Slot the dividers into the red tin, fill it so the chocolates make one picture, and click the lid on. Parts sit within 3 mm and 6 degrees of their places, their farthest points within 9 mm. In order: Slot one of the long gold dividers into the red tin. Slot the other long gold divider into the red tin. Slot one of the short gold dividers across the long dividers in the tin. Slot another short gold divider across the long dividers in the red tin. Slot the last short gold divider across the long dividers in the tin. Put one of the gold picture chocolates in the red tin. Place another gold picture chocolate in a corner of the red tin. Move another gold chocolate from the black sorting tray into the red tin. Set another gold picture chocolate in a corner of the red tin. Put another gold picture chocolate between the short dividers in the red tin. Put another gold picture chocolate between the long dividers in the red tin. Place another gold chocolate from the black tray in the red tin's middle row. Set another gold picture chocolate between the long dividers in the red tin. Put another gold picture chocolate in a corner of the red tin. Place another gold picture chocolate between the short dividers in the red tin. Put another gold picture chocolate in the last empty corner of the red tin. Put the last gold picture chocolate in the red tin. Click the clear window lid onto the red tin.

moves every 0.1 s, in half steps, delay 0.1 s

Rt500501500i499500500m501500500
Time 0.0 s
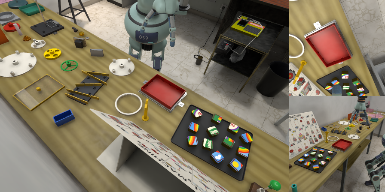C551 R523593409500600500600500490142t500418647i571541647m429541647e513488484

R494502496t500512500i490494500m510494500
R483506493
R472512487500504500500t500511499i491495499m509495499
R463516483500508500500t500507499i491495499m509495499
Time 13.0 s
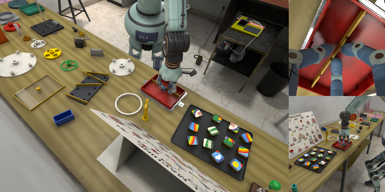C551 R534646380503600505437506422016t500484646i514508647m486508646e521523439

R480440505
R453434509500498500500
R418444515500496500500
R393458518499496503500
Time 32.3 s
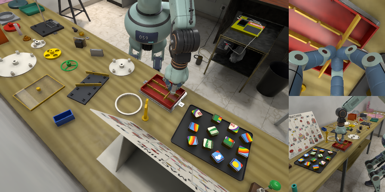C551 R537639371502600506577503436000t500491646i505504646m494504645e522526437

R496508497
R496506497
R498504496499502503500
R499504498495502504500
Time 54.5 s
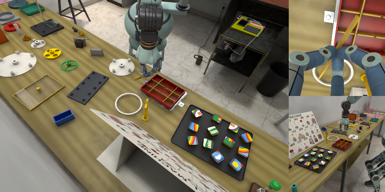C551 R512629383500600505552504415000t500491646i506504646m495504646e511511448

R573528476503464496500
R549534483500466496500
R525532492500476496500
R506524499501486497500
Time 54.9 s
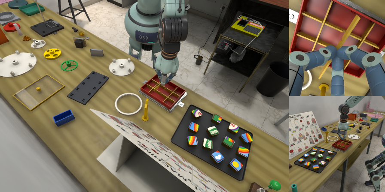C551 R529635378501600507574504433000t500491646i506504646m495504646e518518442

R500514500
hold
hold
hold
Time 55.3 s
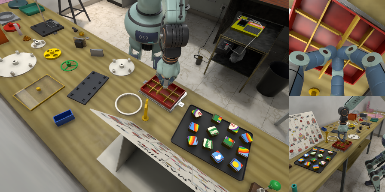C551 R530638378502600507578503437000t500491646i506504646m495504646e519521441

R498504501500504500500
R499510498502506499500
R499512498
R499512498
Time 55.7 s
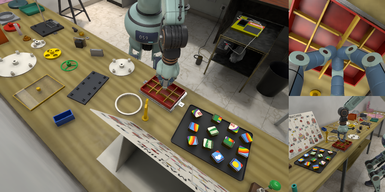C551 R529639378502600508576504435000t500491646i506504646m495504646e519521440

R497510499
R496506497
R498504496496500502500
R499504498495500504500
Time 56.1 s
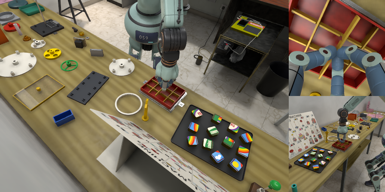C551 R529641377502600508576503435000t500491646i506504646m495504646e518523439

R500506500494500505500
R501508502494500505500
R501510502495500504500
R501510502
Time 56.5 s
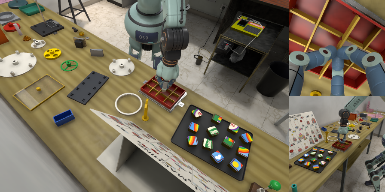C551 R529642377498600503576503435000t500491646i506504646m495504646e519522440

R500512500498500501500
R500512500
hold
hold
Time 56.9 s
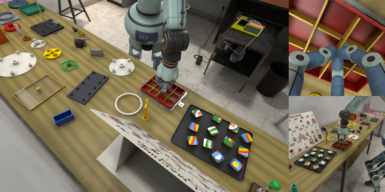C551 R529645377498600502576503435000t500491646i506504646m495504646e520523439

hold
Rt500513493i485491490m514491490
Rt500504498i495497497m505497497
Rt500499500i501500500m499500500
Rt500497500i503501500m497501500
Rt500495500i504502500m496502500
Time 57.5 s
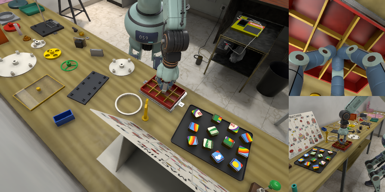C551 R529645378498600502576503435002t500490647i507505647m494505646e520523439

hold
hold
Ri502501500m497501500
Ri502501500
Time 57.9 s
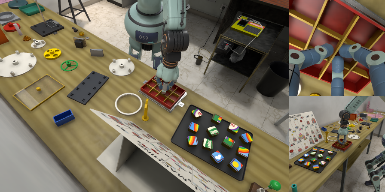C551 R529645377498600502576503435010t500485647i510507646m490507646e520523439

R498492501496498497500i502500500
R497486504494494496500m498500500
R495484504
R495486504
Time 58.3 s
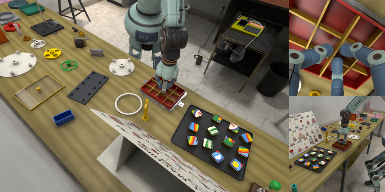C551 R529643378499600500578500437013t500485647i512507646m488508646e519521440

R494492505
R492498506
R495504504
R499508503
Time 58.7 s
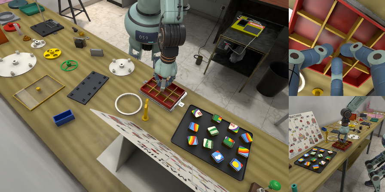C551 R527641379499600500578500437013t500485647i512507646m487507646e518519442

R500512500
R500512500
hold
R500504500m500500501
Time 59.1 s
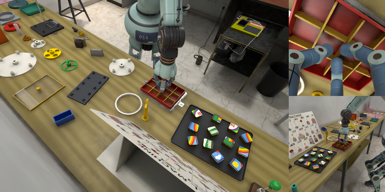C551 R527644379499600500578500437013t500485647i512507646m488507646e518520441

R498504501
Ri501501501
hold
hold
R502504499m499500500
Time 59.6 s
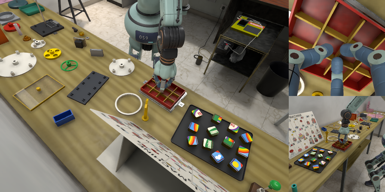C551 R527644379499600500578500437013t500485647i512507646m488508647e518520441

R504504498502500499500
R504502498
R500498500
R500486500
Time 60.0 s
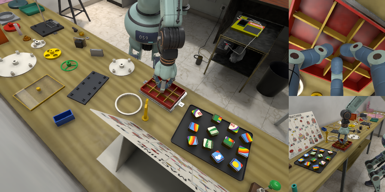C551 R528644379500600500578500437013t500485647i512507646m488507646e518520441

R500476500
R500482500
hold
hold
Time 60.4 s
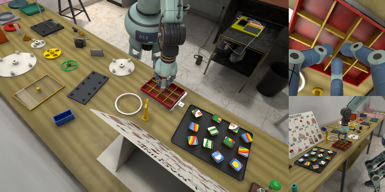C551 R528640379500600500578500437014t500485647i513507647m487507647e518518442

hold
R509502500
R517504498
R513512498
R504518500
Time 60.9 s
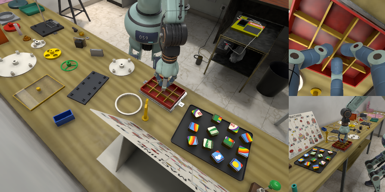C551 R529641379500600500578500437014t500485647i513507647m487507647e519519442

R502516499
R500510500
R501504502
R502502504
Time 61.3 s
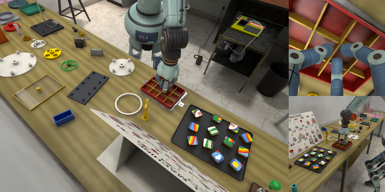C551 R530644379500600500578500437014t500485647i513507647m487507647e520521441

hold
R501496502i501500500
R501486502i502500500
R500476500i501500500
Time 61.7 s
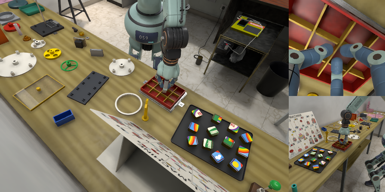C551 R530644379500600500578500437013t500485647i512508647m487507647e520520441

R500482500
hold
hold
hold
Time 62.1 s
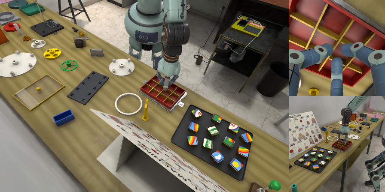C551 R530640379500600500578500437014t500485647i513508646m487507647e520518442

R499504498
R498510496
R498514496
R499514498
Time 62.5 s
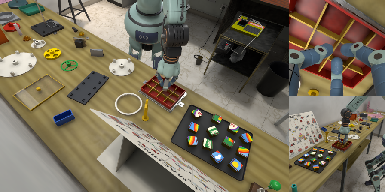C551 R530642379500600500578500437014t500485647i513508646m487507647e520519442

R498512501
R500508500
R501504502
R504502503
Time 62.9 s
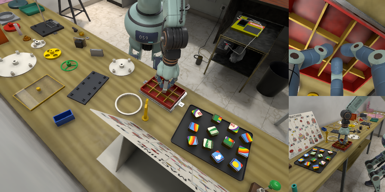C551 R530644379500600500578500437014t500485647i513507646m487507647e520520441

R501500502
R501496502
R500486500
R500476500
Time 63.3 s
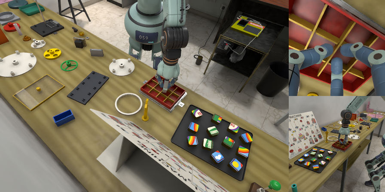C551 R530643379500600500578500437014t500485647i513507646m487507647e520520441

R500482500
hold
hold
R499504498
R496510497
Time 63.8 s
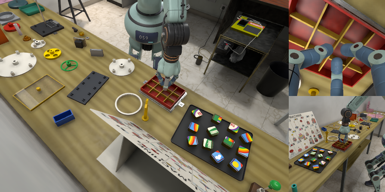C551 R530640379500600500578500437014t500485647i513507646m487507647e520518442

R496514497
R499514498
R500512500
R501508502
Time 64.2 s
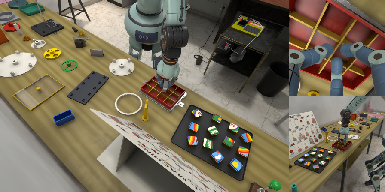C551 R530643379500600500578500437014t500485647i513507646m487507647e519520441

R503504501
R504502503
R501500502
R501496502
